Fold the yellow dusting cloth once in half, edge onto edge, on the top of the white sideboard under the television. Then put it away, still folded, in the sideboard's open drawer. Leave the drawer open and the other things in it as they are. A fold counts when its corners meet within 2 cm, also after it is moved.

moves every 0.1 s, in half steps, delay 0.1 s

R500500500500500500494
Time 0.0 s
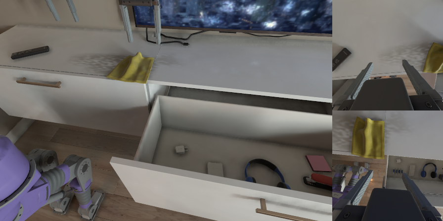C548 R482567381500600500598500478080e400487318 L395571444500600500598500478080e331502362

R492506506500502500500
R483514517500504500484
R468526531500508500500
R454536544500512500485
R443544554500514500500
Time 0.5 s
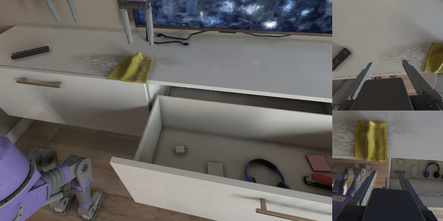C548 R475572387500600500596500472046e400487319 L395571444500600500598500478080e331502362

R439548558500514500485
R439548558500514500500
R439550558502514501493
R439552558502514501500
R439556555500510500500
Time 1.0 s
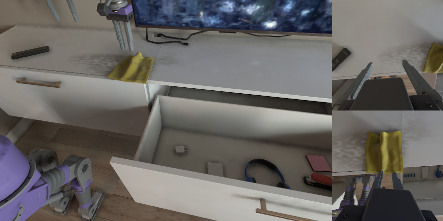C548 R459586403500600500592500460025e401488324 L395571444500600500598500478080e331502362

R444558552500508500500
R450558549
R457550540502504501500
R469538529
R483522517
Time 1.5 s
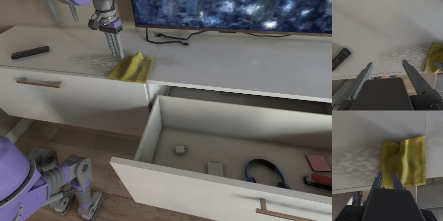C548 R447600414500600500590500456025e403492332 L395571444500600500598500478080e331502362

R492508506
hold
hold
R500502500
R499512502
R495524503
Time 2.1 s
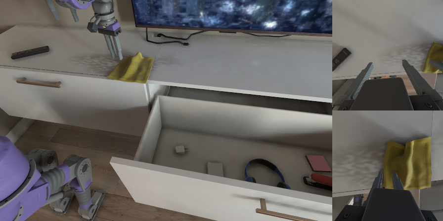C548 R445601415500600500590500456025e403493334 L395571444500600500598500478080e331502362

R493534505
R493538505
R495534503
R497526500
R500514500
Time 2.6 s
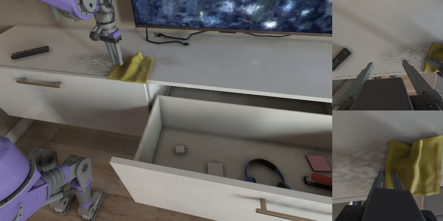C548 R444610416500600500590500456025e405495338 L395571444500600500598500478080e331502362

R500506500
hold
hold
R500504500500500500492
hold
hold
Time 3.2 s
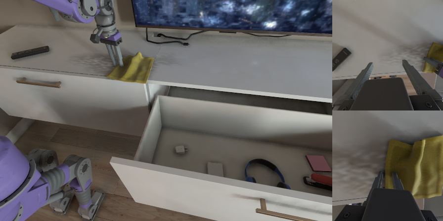C548 R444611416501600500590499456022e405495338 L395571444500600500598500478080e331502362

R499504502499500502497
R499504502499500502492
hold
R499504502502500501508
hold
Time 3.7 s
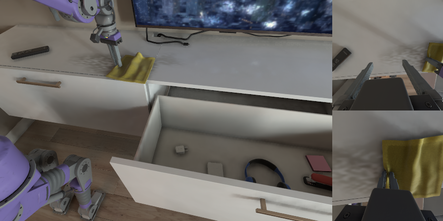C548 R444611416501600500590499456008e405495338 L395571444500600500598500478080e331502362

hold
hold
R500504500500500500492
R500504500500500500492
R500502500500500500492
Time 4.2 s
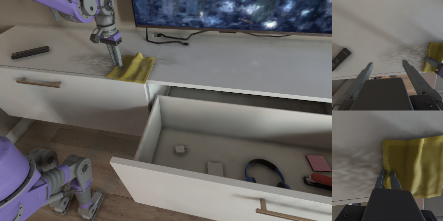C548 R444611416501600500590499456011e405495338 L395571444500600500598500478080e331502362

R500504500502500501503
R500504500502500501495
hold
hold
hold
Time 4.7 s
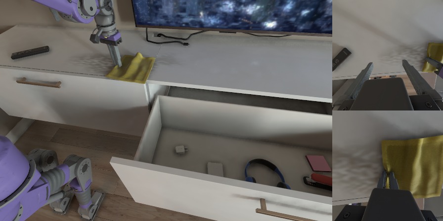C548 R444611416501600500590500456003e405495338 L395571444500600500598500478080e331502362

R500502500499500502500
R501492496500496506500
R502480491502492513500
R505466485504488517500
R506458481504484520500
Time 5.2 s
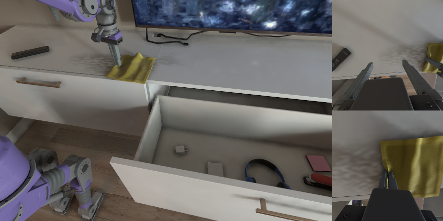C548 R444608415494600501591506459003e405494335 L395571444500600500598500478080e331502362

R510458482506482521500
R516462485506484524500
R525468487507486525500
R530476489507488525500
R535480493509488523500
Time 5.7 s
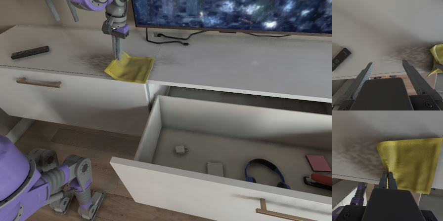C548 R449598410474596505593527473003e409494334 L395571444500600500598500478080e331502362

R536482495509488523500
R539486494507488525500
R541488493507490525500
R543498493506492526500
R545506494505496528500
